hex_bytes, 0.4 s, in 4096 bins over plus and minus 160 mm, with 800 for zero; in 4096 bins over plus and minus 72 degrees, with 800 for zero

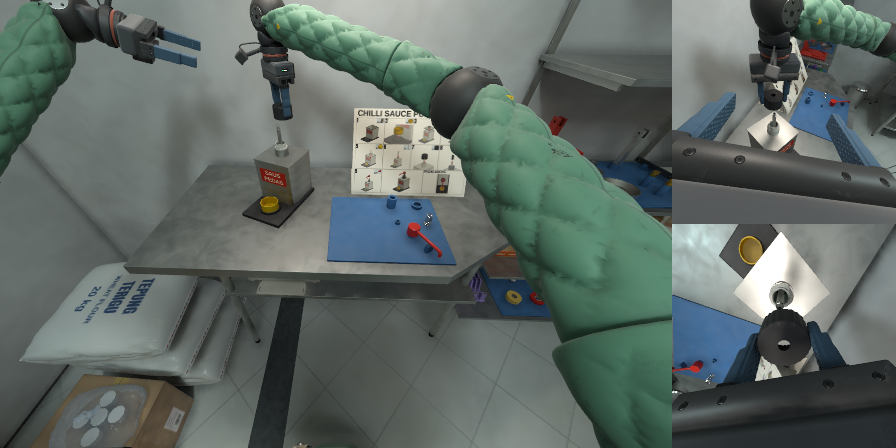R -158 234 757, 0 100 0, -54 0 84, 55. L -328 87 675, 90 32 30, 27 13 -95, 110. Base. Camera 540, 0 68 74, 100 0 0

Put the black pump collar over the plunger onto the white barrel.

91180694D800800800972802800800800800800000800800800
